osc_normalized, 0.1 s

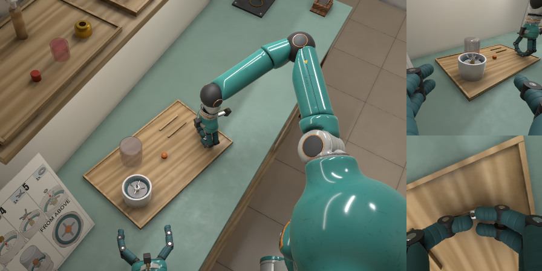R 403 -407 16, 1 -1 -100, -56 83 -1, 2, tips 0 -10 128, 12 9 130, -12 9 130. L 548 -8 116, 25 -96 -17, -97 -25 1, 108, tips 0 63 145, 12 -62 147, -12 -62 147. Base. Camera 460 494 1321, -3 -57 -82, -99 -7 9

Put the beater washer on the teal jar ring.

[0.002, 0.000, 0.003, 0.021, 0.013, 0.000, 0.79, 0.000, -0.018, 0.000, 0.000, 0.015, -0.001, 0.000, 0.018, -0.002, 0.000, 0.000, 0.000, 0.000, 0.000, 0.000, -0.71, 0.000, 0.000, 0.000, 0.000, 0.000, 0.000, 0.000, 0.000, 0.000, 0.000, 0.000, 0.000]
